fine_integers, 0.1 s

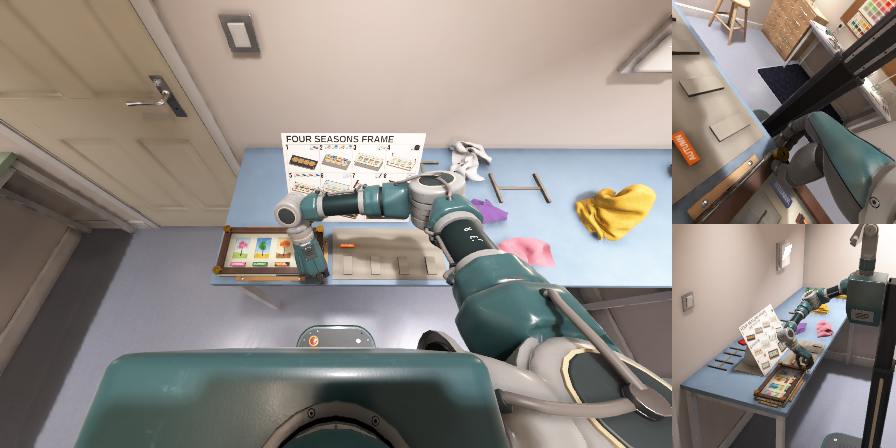R 317 52 832, 1 1 -100, -92 -40 -1, 21, tips 16 30 124, 24 64 125, 6 67 125, -10 43 56, -22 42 50. Base. Head 0 62. Camera 118 0 1495, 47 0 -88, 0 -100 0
31743,5212,83200,-26169,17217,-52,2058,1647,3015,12382,2402,6403,12466,569,6742,12537,-1048,4267,5583,-2198,4197,5045,0,0,0,6,10812

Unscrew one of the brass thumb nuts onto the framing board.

31654,4976,83177,-21533,22716,-1,2400,1689,2865,12392,2406,6612,12465,568,6892,12533,-1071,4290,5567,-2134,4150,5077,21,-7,-3,2,10810
